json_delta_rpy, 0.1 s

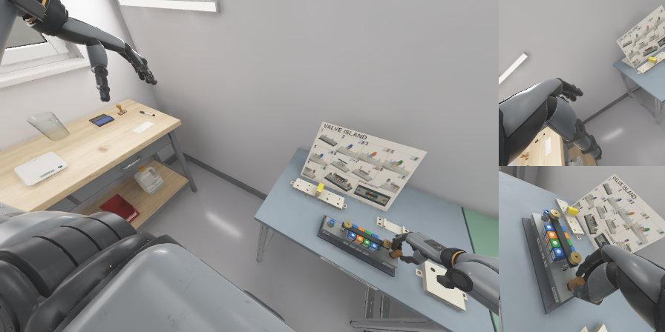R 536 -327 87, 0 0 -100, 80 60 0, 16, tips 17 30 123, 25 63 125, 6 61 125, -13 40 67. L 329 509 553, 0 0 -100, -100 0 0, 96, tips 17 13 122, 29 -106 123, 6 -107 125, -18 -107 121. Base. Camera 118 41 720, 58 35 -73, 51 -86 0

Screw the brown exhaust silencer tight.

{"right": {"position": {"x": 0.4, "y": 1.1, "z": -0.5}, "rotation": {"roll": -0.1, "pitch": -0.2, "yaw": -4.6}, "grip": 0.00, "thumb": {"thumb_x": 1.1, "thumb_y": 13.4, "thumb_z": -3.9}, "index": {"index_x": -1.0, "index_y": -6.9, "index_z": -2.8}, "middle": {"middle_x": 0.0, "middle_y": -6.0, "middle_z": -2.8}, "ring": {"ring_x": 0.2, "ring_y": -0.4, "ring_z": -1.5}}}
